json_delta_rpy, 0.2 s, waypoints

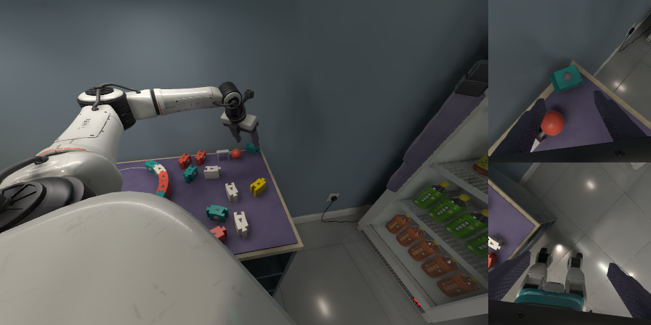R 371 -42 336, 0 0 -100, 0 -100 0, 128. L 561 485 94, 43 12 -89, 26 -97 0, 80. Base. Head 46 40. Camera 129 61 487, 53 55 -64, 72 -70 0

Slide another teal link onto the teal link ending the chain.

{"right": {"position": {"x": -0.2, "y": 0.0, "z": 0.1}}, "left": {"position": {"x": 18.2, "y": 1.5, "z": -8.3}, "rotation": {"roll": 0.2, "pitch": -0.4, "yaw": 10.1}}, "head": {"pan": -0.3, "tilt": -0.1}}
